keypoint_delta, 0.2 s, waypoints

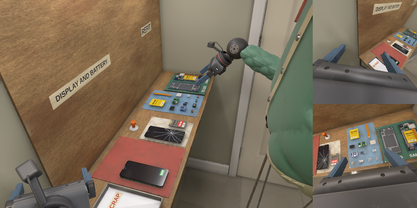R 174 523 1009, -67 71 23, 32 0 95, 110. L -231 383 318, -41 38 83, 91 13 39, 110. Base. Camera 665, -3 55 84, 100 6 0

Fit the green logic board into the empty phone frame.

R489498503502501499502502499 L500500500 B500500500
